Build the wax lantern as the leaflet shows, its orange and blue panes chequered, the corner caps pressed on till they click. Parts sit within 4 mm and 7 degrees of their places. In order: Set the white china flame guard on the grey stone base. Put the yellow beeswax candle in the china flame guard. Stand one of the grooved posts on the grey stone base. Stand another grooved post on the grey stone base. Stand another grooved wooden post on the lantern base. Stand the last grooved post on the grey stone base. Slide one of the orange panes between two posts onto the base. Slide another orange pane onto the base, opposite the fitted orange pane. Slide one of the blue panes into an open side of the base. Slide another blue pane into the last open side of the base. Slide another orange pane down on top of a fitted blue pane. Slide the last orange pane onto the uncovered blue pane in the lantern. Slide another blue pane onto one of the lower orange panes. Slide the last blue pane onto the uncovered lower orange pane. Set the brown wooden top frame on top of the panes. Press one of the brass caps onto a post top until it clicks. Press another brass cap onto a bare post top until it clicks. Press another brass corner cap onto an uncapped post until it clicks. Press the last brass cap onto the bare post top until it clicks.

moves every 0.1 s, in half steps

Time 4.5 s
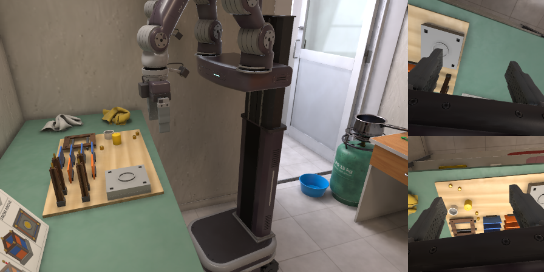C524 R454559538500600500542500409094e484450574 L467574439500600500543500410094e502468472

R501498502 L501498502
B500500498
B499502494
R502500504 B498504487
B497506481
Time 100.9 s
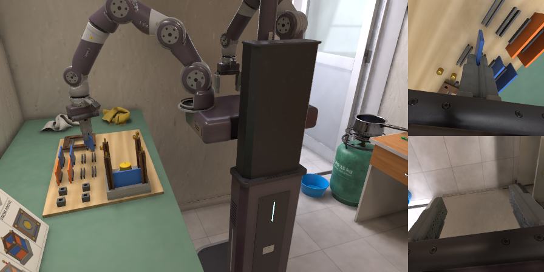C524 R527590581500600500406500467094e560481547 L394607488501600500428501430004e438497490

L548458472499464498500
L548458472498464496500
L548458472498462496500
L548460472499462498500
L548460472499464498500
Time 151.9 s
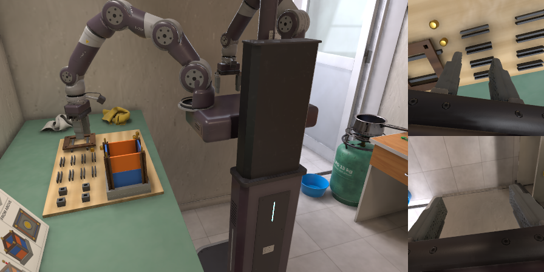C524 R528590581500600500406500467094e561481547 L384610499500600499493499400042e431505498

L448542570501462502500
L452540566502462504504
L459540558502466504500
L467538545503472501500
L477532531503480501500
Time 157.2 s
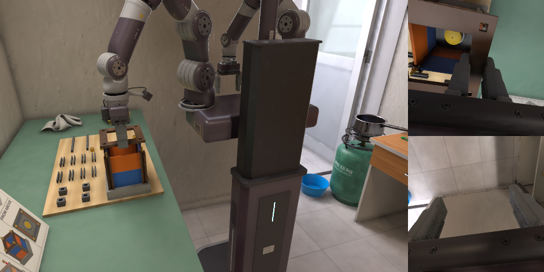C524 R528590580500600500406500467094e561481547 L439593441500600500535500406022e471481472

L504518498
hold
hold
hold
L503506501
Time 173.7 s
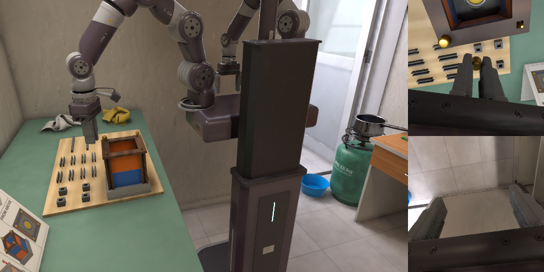C524 R528590581500600500406500467094e561481547 L414592448499600501498501400015e456487473

L567470432499484498500
L559486440499484498500
L539506461497488499500
L520518481497492499500
L508514494
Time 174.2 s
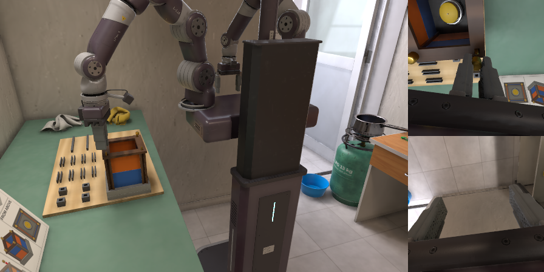C524 R528590580500600500406500467094e561481547 L425592437499600500509500400015e463485468

hold
hold
hold
hold
hold
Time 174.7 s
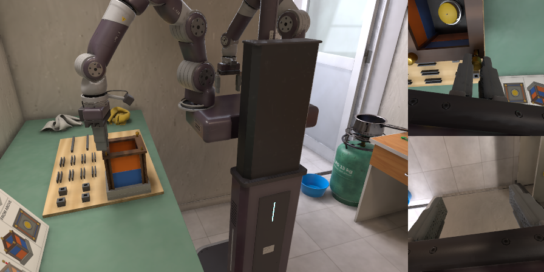C524 R528590581500600500406500467094e561481547 L425592437499600500509500400015e463485468

L499500503
hold
hold
hold
L509502500
L512508501
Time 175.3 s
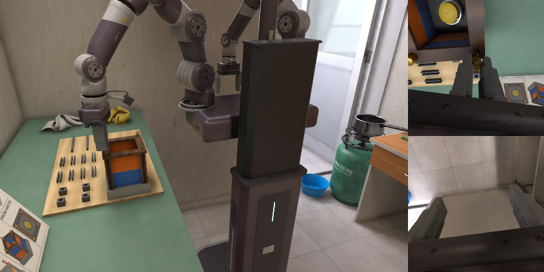C524 R528590581500600500406500467094e561481547 L426592437499600500509500400015e463486468

L510514502
L505518502
L503518501
L501518502
L504520503
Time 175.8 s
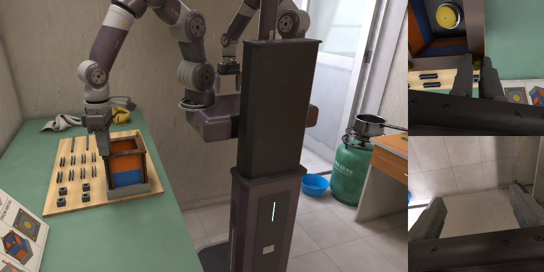C524 R528590581500600500406500467094e560481547 L426596437499600500509500400015e461487466

L504524503
L501524502501500497500
hold
L501512502
L503502501
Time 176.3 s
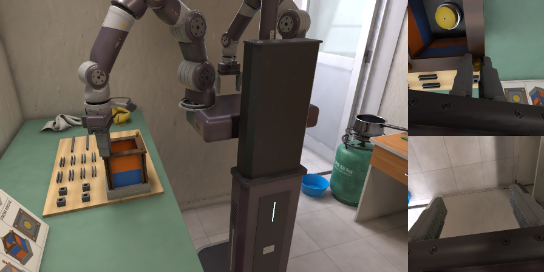C524 R528590581500600500406500467094e560481547 L426597437500600500509500400015e461488466

L503494501
L503488501
L503488501
hold
hold
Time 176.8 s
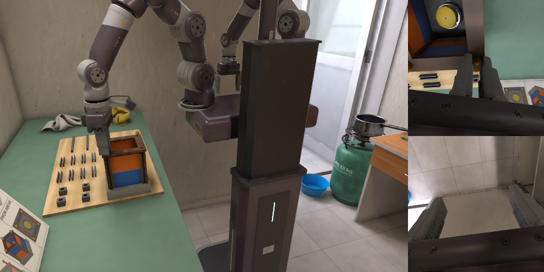C524 R528590581500600500406500467094e561481547 L426596437500600500509500400015e462487467

hold
L501502502
L501506502
L503506501
L503506501500500500513
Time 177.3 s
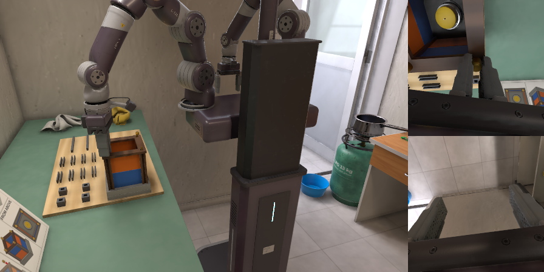C524 R528590581500600500406500467094e561481547 L426597437500600500509500400015e461487466

L503504501
hold
hold
L503496501
L503486501
L502472504
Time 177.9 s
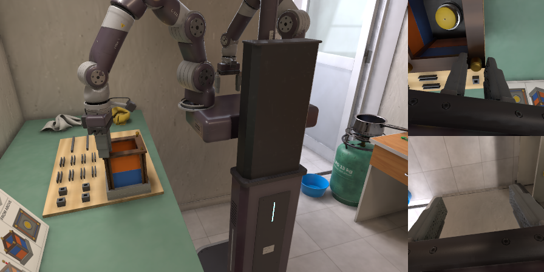C524 R527590580500600500406500467094e561481547 L426596437500600500509500400028e461487467

L501450515500492500500
L501436533500484500500
L499458565500480500500
L496490591500478500500
L496514600502480499500
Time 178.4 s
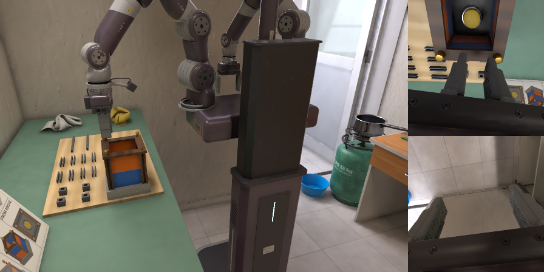C524 R528590581500600500406500467094e561481547 L426586448500600499521499402028e467481477

L497530602503482501500
L497534602503482501500e483502533
L497534602503482501500e477504531
L497536602501482502500e475510535
L499536601501484502500e474514537
